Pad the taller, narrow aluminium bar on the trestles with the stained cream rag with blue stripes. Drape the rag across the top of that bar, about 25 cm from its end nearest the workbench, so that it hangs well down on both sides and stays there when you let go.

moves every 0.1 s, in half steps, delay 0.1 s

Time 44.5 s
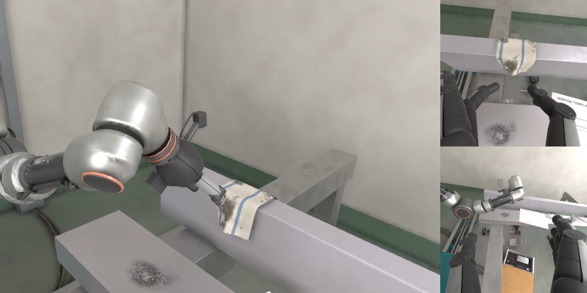C522 R393520297573541555567473431126t500425645i523574647m500574647r477574647e293554257 L497576389545574549574499433051t500535645i523400631m500466647r477400631e402572386

L481452479t500508500m500492500e486474447
L486460483t500503500m500497500e490476461
L490472490t500508500m500493500e497486478
L494486494t500507500m500494500
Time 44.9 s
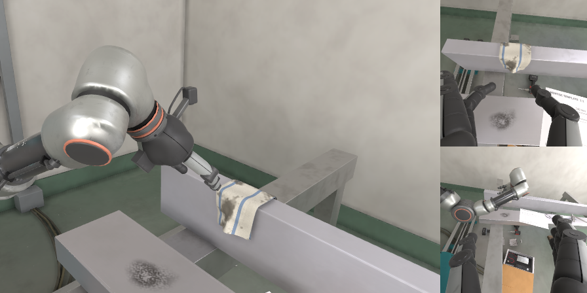C522 R393520297573541555567473431126t500425645i523574647m500574647r477574647e293554257 L494567385545574549574500433062t500540645i523400631m500461647r477400631e400568378

L498494497m500494500
hold
hold
hold
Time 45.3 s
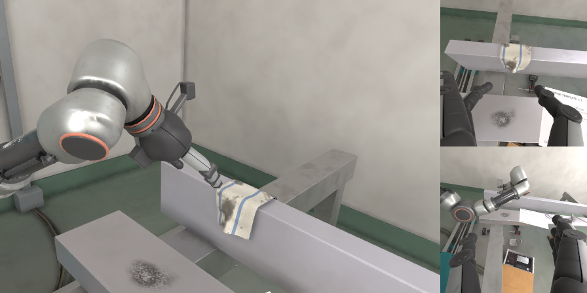C522 R393520297573541555567473431126t500425645i523574647m500574647r477574647e293554257 L493566385545574550574500433074t500546645i523400631m500455647r477400631e400567377

hold
hold
hold
hold
